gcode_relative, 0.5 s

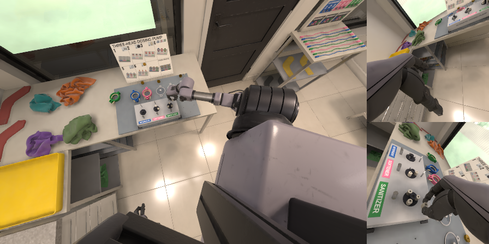R 402 -449 913, 0 0 -100, 100 6 0, 1, tips 14 34 124, 21 57 126, 5 44 64, -12 42 57, -28 40 52. L 250 240 1022, 0 1 -100, -94 34 0, 96, tips 15 12 123, 26 -105 124, 5 -106 125, -16 -106 122, -40 -102 103. Base. Camera 177 -49 1732, 10 -30 -95, -94 -33 0

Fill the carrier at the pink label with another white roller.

T1 G91 G1 X71.7 Y76.2 Z2.4 A0.0 B-0.2 C-15.5 S0.5
